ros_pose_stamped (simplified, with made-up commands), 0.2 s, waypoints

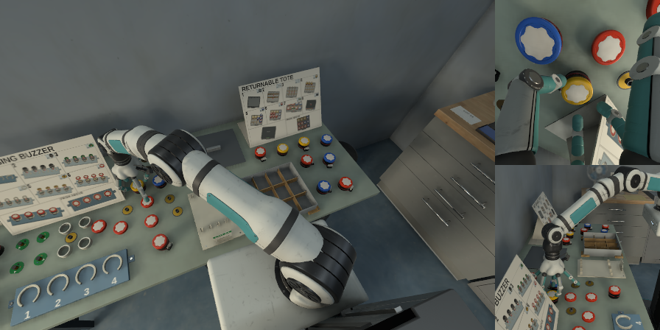R 635 453 862, 1 10 -99, -5 99 10, 62, tips 0 -39 147, 111 -36 130, 23 31 147, -22 31 147, -112 -36 130. Base. Camera 12 166 1687, 54 -19 -82, -33 -95 0
pose: {position: {x: 0.6353, y: 0.4525, z: 0.8623}, orientation: {x: -0.023, y: 0.998, z: 0.051, w: 0.005}}
gripper: {position: 0.0615}
thumb: {thumb_x: 0.0000, thumb_y: -0.0392, thumb_z: 0.1469}
index: {index_x: 0.1115, index_y: -0.0365, index_z: 0.1304}
middle: {middle_x: 0.0232, middle_y: 0.0310, middle_z: 0.1465}
ring: {ring_x: -0.0224, ring_y: 0.0311, ring_z: 0.1472}
little: {little_x: -0.1121, little_y: -0.0365, little_z: 0.1299}
base: {forward: 0.0000, left: 0.0000, turn_left: 0.000}

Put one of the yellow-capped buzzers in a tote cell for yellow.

pose: {position: {x: 0.6354, y: 0.4534, z: 0.8649}, orientation: {x: 0.016, y: 0.999, z: 0.029, w: 0.003}}
thumb: {thumb_x: 0.0000, thumb_y: -0.0393, thumb_z: 0.1469}
index: {index_x: 0.1135, index_y: -0.0372, index_z: 0.1283}
middle: {middle_x: 0.0226, middle_y: 0.0313, middle_z: 0.1464}
ring: {ring_x: -0.0225, ring_y: 0.0311, ring_z: 0.1471}
little: {little_x: -0.1131, little_y: -0.0369, little_z: 0.1287}
base: {forward: 0.0000, left: 0.0001, turn_left: 0.000}
